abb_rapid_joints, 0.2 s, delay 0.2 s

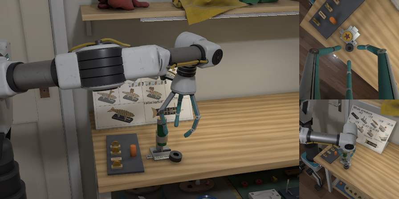R joints 107 30 -108 69 -67 86 -161, 617 -103 118, -11 9 -99, 95 30 -8, 62, tips 0 -37 200, 33 18 200, -32 18 200. Torso joints 316. Camera 388 -1119 639, 13 92 -37, 99 -14 -1
MoveAbsJ [107.4,29.7,-108.2,69.1,-66.9,86.0,-160.9], vmax, fine, tool0;
g_MoveTo 62.1;
Set_thumb [0.0,-37.3,199.8];
Set_index [32.9,18.4,199.8];
Set_middle [-32.5,18.5,199.6];
Set_torso [316.0];

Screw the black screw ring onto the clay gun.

MoveAbsJ [101.7,29.2,-109.6,64.4,-65.0,82.7,-159.2], vmax, fine, tool0;
g_MoveTo 61.9;
Set_thumb [0.0,-36.5,199.9];
Set_index [32.7,18.3,199.8];
Set_middle [-32.4,18.3,199.6];
